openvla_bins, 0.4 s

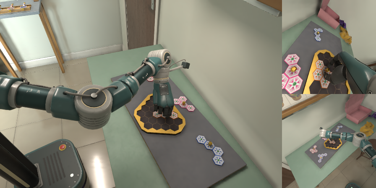R 102 76 756, 2 69 72, 14 72 -68, 10, tips 15 30 125, 15 66 125, 6 44 71, -10 40 63, -21 40 57. Camera 636, 0 -69 -72

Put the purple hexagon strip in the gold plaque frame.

114 97 121 128 113 113 42 128 125 128 128 129 128 128 128 130 128 128 130 128 128 129
